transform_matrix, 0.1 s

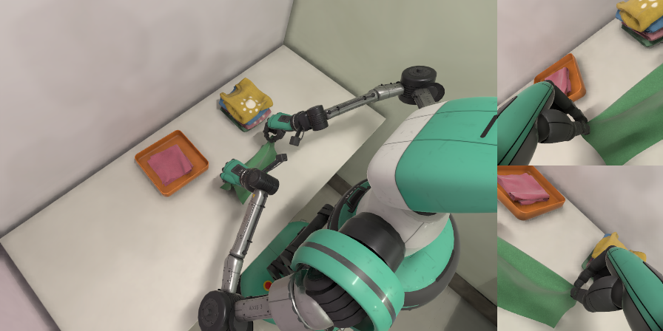R 436 -126 111, 3 7 -100, 98 20 4, 0, tips 16 43 124, 16 58 125, 7 45 63, -10 43 56, -22 42 51. L 412 74 109, 4 -7 -100, -100 -1 -4, 0, tips 15 -41 126, 16 -55 126, 7 -45 63, -10 -43 56, -22 -42 51. Base. Camera 158 403 992, 26 -39 -88, -72 -69 10
right matrix: -0.203 0.979 0.029 0.436 0.977 0.200 0.071 -0.126 0.064 0.043 -0.997 0.111; gripper: 0.000; thumb: 0.016 0.043 0.124; index: 0.016 0.058 0.125; middle: 0.007 0.045 0.063; ring: -0.010 0.043 0.056; little: -0.022 0.042 0.051
left matrix: 0.008 -0.999 0.043 0.412 -0.998 -0.011 -0.066 0.074 0.066 -0.042 -0.997 0.109; gripper: 0.000; thumb: 0.015 -0.041 0.126; index: 0.016 -0.055 0.126; middle: 0.007 -0.045 0.063; ring: -0.010 -0.043 0.056; little: -0.022 -0.042 0.051
base: 0.000 0.000 0.000

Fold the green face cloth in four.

right matrix: -0.203 0.978 0.038 0.449 0.977 0.200 0.071 -0.125 0.062 0.051 -0.997 0.122; thumb: 0.019 0.073 0.108; index: 0.022 0.030 0.111; middle: 0.007 0.045 0.062; little: -0.021 0.042 0.051
left matrix: 0.007 -0.999 0.049 0.424 -0.998 -0.010 -0.067 0.074 0.067 -0.048 -0.997 0.120; thumb: 0.019 -0.078 0.109; index: 0.023 -0.020 0.108; middle: 0.007 -0.044 0.063; ring: -0.010 -0.042 0.056
